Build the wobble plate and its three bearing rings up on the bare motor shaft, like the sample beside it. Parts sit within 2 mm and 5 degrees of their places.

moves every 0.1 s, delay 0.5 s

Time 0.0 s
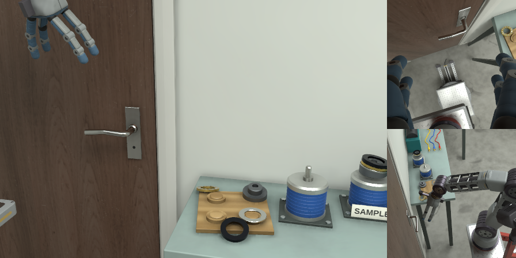C519 R429532483518594530587499450126t518426647i518574647m482574647r482426647e364442393

hold
B499500497
B498500488
B495500475
B493500461
B490500450
B488499440
B486498432
B485498426
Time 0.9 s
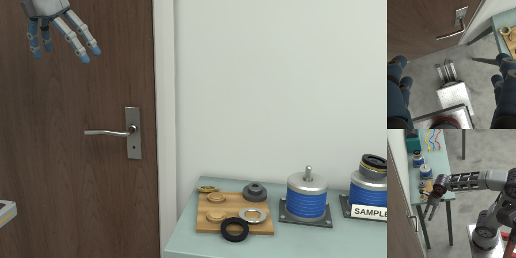C519 R432532481518594529586499449126t518426647i518574647m482574647r482426647e364442392

B484497422
B484496419
B485495419
B486494422
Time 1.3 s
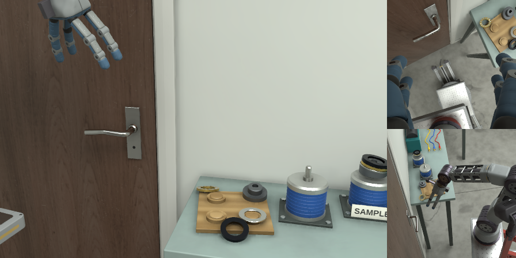C519 R449532466523594526577499436126t518426647i518574647m482574647r482426647e368442389

B487494427
B488494433
B490494441
B492495451
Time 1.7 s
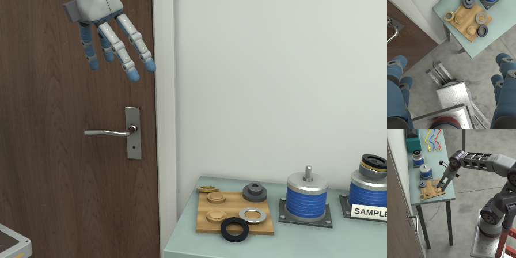C519 R473532433528594520558499419126t518426647i518574647m482574647r482426647e376442379

B494496463
B496497476
B498498488
hold
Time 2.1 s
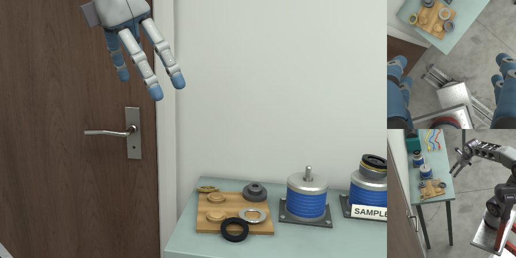C519 R487533405532594514541499409126t518426647i518574647m482574647r482426647e381442370

hold
hold
hold
hold
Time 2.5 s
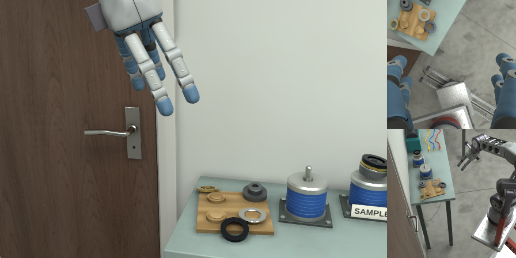C519 R491532393533594511534499406126t518426647i518574647m482574647r482426647e383442366

R505496507501497498500t500503500i500498500m500498500r500502500
R511494517503493497500t500506500i500494500m500494500r500506500
R519501530504489498500t500509500i500491500m500491500r500509500
R526511539505486500500t500510500i500490500m500490500r500510500
R530518544505485501500t500509500i500490500m500490500r500510500
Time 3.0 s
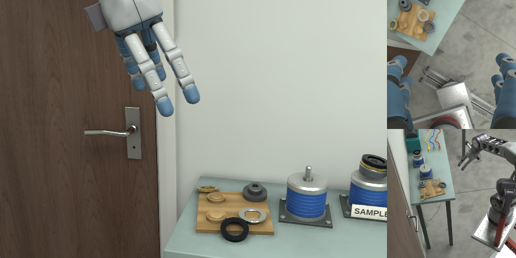C519 R491533393533594511534499406126t518426647i518574647m482574647r482426647e383442366

R530521544505485500500t500507500i500489500m500489500r500511500
R529524545505485500500t500505500i500496500m500496500r500504500
R529526544505486499500t500505500i500496500m500496500r500504500
R529527544504487498500t500498500i500496500m500496500r500504500
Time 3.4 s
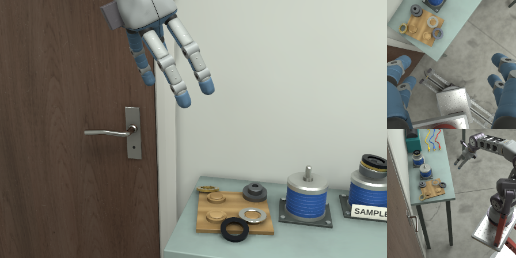C519 R497532401533592518544502410116t518434647i518566647m482566647r482434647e387441366

R528528543504488498500t500507501i500480500m500480500r500520500
R528529543503489498500t500499500i500499500m500499500r500501500
R528530543503490497500t500502499
R528531542503491496500t500501499i500508499m500508499r500492499
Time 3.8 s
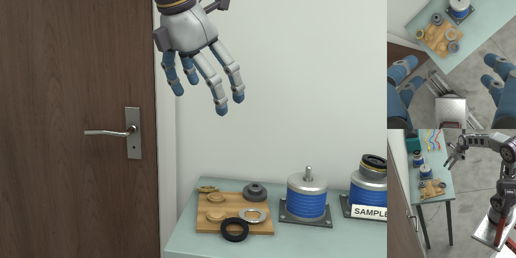C519 R509541420527591531562508422097t518443647i518556647m482556647r482444647e409439372

R527532541503491495500t500501499
R526533541502491495500
R526534540501492495500
R526537539500493495500
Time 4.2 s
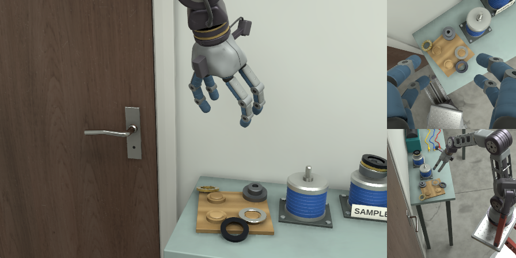C519 R522555440523589539576509435088t518446647i518549647m482549647r482451647e436444384

R523538537500494495500
R520538531499495496500
R516535524499496497500
R510529515499498499500
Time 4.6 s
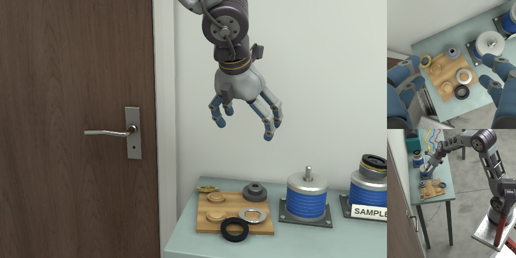C519 R531567455523587544583506444090t518447646i518552646m482552646r482448646e449450393

R505520508499499500500
R502510502
hold
hold
